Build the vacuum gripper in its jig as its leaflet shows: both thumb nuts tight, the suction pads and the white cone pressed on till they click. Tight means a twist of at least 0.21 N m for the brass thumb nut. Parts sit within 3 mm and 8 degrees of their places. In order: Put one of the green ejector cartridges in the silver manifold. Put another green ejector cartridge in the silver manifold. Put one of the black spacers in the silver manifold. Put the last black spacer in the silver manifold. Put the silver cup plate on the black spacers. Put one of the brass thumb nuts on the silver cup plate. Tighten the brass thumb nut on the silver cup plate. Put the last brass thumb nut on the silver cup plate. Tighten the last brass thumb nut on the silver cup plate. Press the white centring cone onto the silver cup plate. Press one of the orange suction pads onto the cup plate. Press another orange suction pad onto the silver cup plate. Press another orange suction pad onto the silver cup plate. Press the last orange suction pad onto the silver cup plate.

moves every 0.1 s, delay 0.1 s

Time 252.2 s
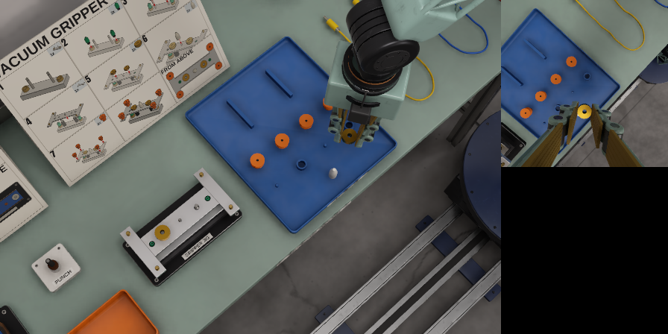C569 R546789376501600500598499480027e620615393

R453502479498462502500
R454502478498462503500
R454502478499463503500
R454502478499462503500
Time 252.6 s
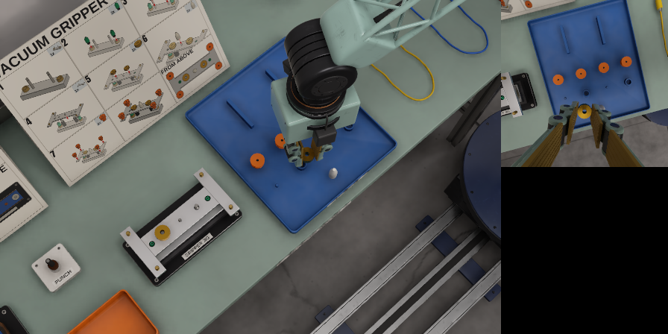C569 R525789367502600500593498537027e608625388

R454502479499462502500
R454502479499464502500
R454502478499465502500
R454503478499465502500
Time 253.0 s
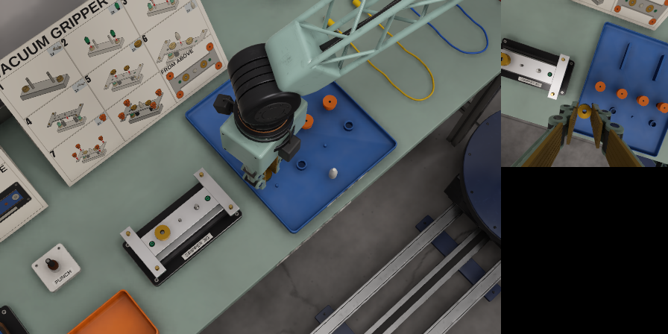C569 R505789358502600501558498582027e597637383

R455503479498467502500
R458503481498470502500
R467502485499475503500
R478502489499481503500
